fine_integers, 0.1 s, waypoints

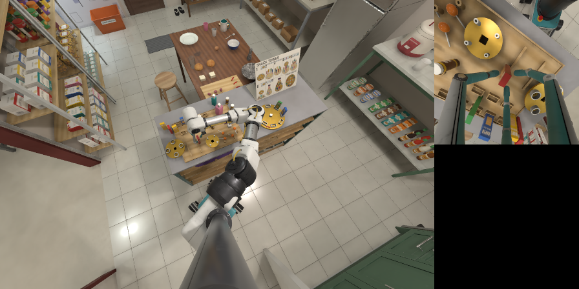R 417 -287 83, 0 0 -100, 39 92 0, 40, tips 0 -27 199, 23 13 199, -23 13 199. Base. Head -50 68. Camera 25 -53 1042, 24 -28 -93, -76 -65 0
41678,-28749,8268,-6188,-30753,-14,3977,0,-2652,19939,2268,1289,19916,-2262,1331,19942,0,0,0,-8649,11858

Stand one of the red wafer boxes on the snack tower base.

41671,-28736,8272,-6151,-30757,-5,3179,0,-2152,19939,1868,1089,19916,-1862,1031,19942,11,-45,6,-8639,11859
